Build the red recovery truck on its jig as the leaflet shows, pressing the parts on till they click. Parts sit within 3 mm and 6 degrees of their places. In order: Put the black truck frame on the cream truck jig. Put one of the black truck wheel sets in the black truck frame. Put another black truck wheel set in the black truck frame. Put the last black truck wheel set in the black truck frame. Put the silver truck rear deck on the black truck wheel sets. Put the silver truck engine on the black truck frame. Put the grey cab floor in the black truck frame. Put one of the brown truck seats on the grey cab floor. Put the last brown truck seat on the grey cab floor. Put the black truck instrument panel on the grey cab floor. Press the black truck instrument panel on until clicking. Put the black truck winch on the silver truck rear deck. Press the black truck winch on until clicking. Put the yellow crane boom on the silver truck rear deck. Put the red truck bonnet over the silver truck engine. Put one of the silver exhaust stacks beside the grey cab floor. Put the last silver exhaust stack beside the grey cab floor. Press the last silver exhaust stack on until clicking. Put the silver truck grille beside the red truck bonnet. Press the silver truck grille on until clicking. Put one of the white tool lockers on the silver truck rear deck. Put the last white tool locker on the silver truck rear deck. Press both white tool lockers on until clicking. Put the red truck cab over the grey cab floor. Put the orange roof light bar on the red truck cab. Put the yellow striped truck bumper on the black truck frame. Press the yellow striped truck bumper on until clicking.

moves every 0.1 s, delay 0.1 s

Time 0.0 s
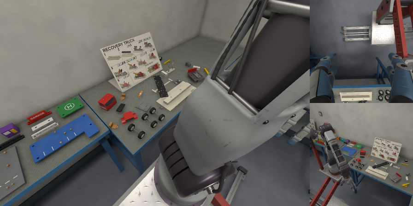C548 R609596306499600500429500429126t518426647i518574647m482574647r482426647e540475281

hold
B500498501
B500492505
B500484511
B500475517
B500466522
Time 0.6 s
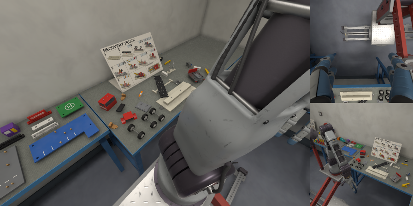C548 R609596306499600500429500429126t518426647i518574647m482574647r482426647e540475281

B499458526
B498451531
B497445535
B496439539
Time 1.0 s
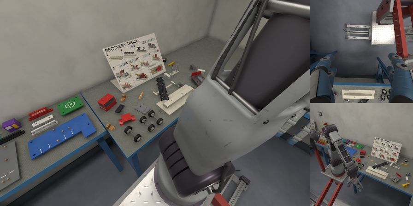C548 R609596306499600500429500429126t518426647i518574647m482574647r482426647e540475281

B494434542
B491431545
B488428546
B485426547
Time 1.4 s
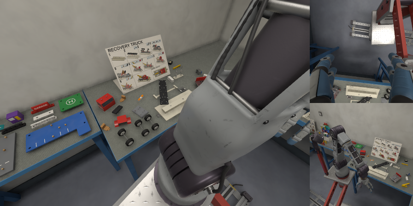C548 R609596306499600500429500429126t518426647i518574647m482574647r482426647e540475281

B483425548
B481426548
B479429547
B477432546
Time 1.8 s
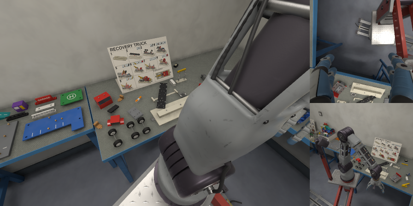C548 R609596306499600500429499429126t518426647i518574647m482574647r482426647e540475281

B476436544
B475441541
B476447537
B478453534
